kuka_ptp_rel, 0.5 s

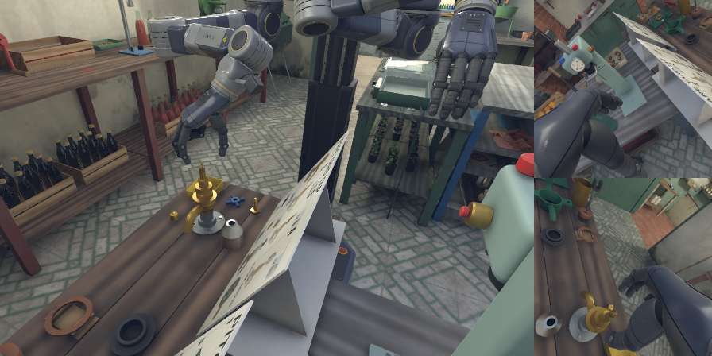R joints 22 86 -87 89 51 -105 105, 545 -127 213, 0 1 -100, 71 -70 -1, 63, tips 15 8 124, 24 85 125, 6 85 125, -10 40 66, -22 40 59. L joints -37 105 60 114 -79 -103 -75, 422 293 374, 0 0 -100, -100 0 0, 96, tips 15 12 123, 21 -106 124, 4 -106 125, -13 -107 122, -28 -104 102. Torso joints 614. Base. Camera 1022 224 546, -76 -32 -56, -41 91 4

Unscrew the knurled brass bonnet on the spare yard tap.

R: PTP_REL {A1 -7.40, A2 2.50, A3 -11.53, A4 -12.63, A5 13.08, A6 -1.49, A7 25.16}
R: GRIP(62.6)
R: SET_little({little_x 0.9, little_y -1.0, little_z 0.9})
L: PTP_REL {A1 -0.10, A2 -0.35, A3 0.38, A4 0.40, A5 0.36, A6 0.24, A7 -0.20}
SET_torso({t1 3.1})
